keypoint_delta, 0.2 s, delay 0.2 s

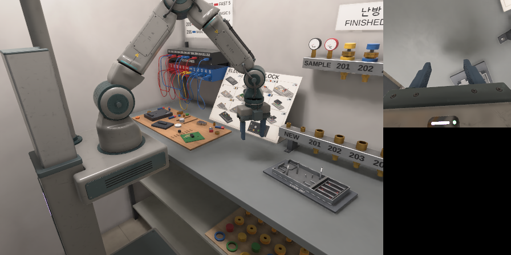R 215 401 829, 3 100 3, 98 -3 18, 65. Base. Camera 511, -2 40 92, 100 5 0

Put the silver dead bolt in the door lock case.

R449501589500499524503499488 B500500500
